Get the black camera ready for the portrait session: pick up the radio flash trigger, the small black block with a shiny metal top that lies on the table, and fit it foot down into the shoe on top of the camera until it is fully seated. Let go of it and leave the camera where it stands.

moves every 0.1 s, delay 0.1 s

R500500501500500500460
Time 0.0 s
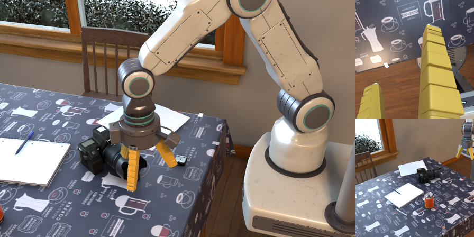C534 R472661433500600500531500595101e525561446

R502502507500500500460
R505506518500500500460
R507510530500499500500
R510514541500497500500
R512517547500494500460
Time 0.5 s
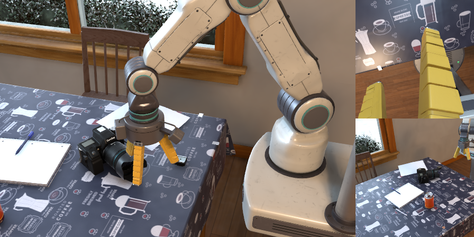C534 R475664442500600500530500595093e525560449

R512518548500490500500
R512519548500488500500
R512520548500488500500
R512521548500488500500
R512522547500488500500
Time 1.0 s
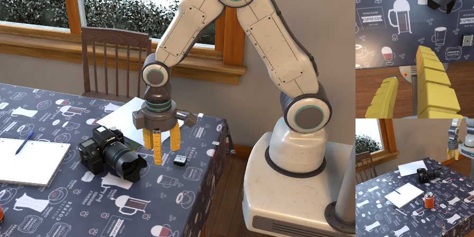C534 R482675468500600500511500599057e523561462

R512523547500488500500
R512524547500488500500
R511525546500488500500
R511527544500487500500
R510528542500488500500
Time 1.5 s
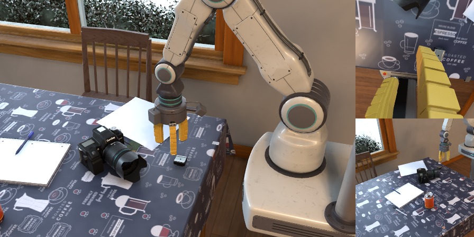C534 R489688494500600500488500599057e518568478

R509528538500491500500
R507525531500494501500
R505520523
R503512514
R501504505500500500500
